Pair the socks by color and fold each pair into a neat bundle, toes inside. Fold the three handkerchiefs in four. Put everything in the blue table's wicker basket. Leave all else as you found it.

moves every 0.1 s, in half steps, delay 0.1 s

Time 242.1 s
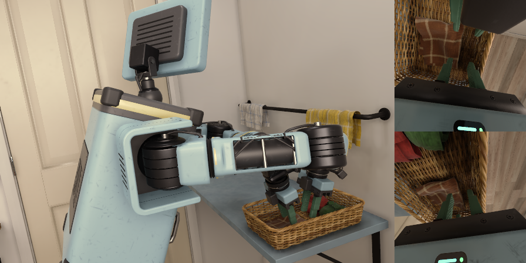C510 R574621492476597504534512407032e560548420 L555621485522596520533512406034e511559543

R504478501 L497480499497500499500
R504478501497500499500 L499476498497500499500
R504480499 L499478498497500499500
R504480501497500499500 L497482499497500499500
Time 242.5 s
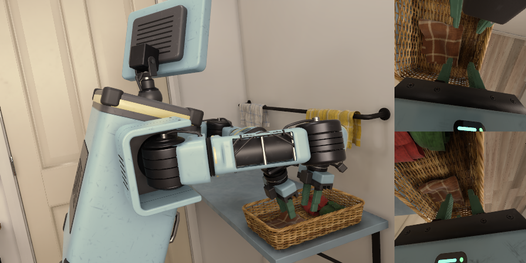C510 R575616492477597502534510406035e560546421 L555616485523596518533510406034e511557545

R503484501 L497486499
R503490501 L497490499
R502496499 L499494498498500501500
R500498500
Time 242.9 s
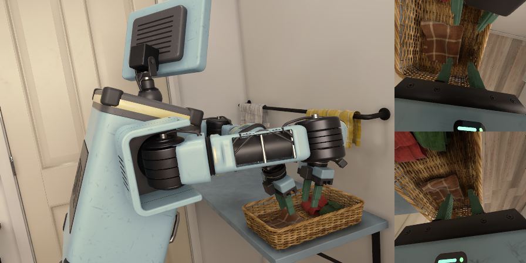C510 R575614492477597501534509406035e560545421 L554614484523596517533509406034e511556545

hold
hold
R502496499501508496500 L498498507502506499500
R504492499501516491503 L494494515504512499503
R506486498502524489500e501480478 L493490522506518498500
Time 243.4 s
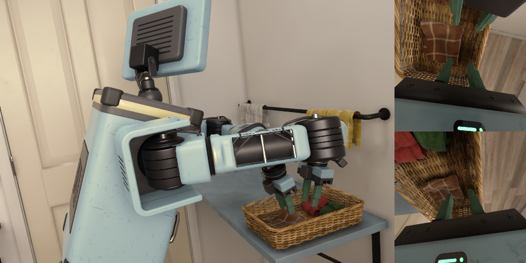C510 R575613492480598502530508405035e560544419 L554614485524596517530509405035e510555547

R508484497504530486500e500474477 L491488524508524497500
R509484497503532484500 L491488529509526497500
R510484499502532482500 L491488529510526499503
R510486499503532484500 L493488528508526499500
